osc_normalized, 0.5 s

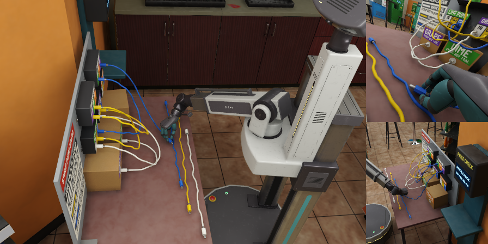R 501 -189 771, -7 30 -95, 81 57 12, 11, tips 16 34 121, 24 62 123, 7 59 123, -8 29 69, -17 30 59. Base. Camera 446 1151 2095, -1 -75 -66, -100 -4 6

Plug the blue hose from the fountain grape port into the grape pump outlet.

[0.099, -0.135, 0.589, -0.161, -0.033, -0.144, 1.00, 0.002, 0.023, -0.005, -0.001, -0.011, 0.001, 0.000, 0.000, 0.000, 0.001, -0.002, -0.030, -0.002, 0.007, -0.010, 0.000, 0.000, 0.000]
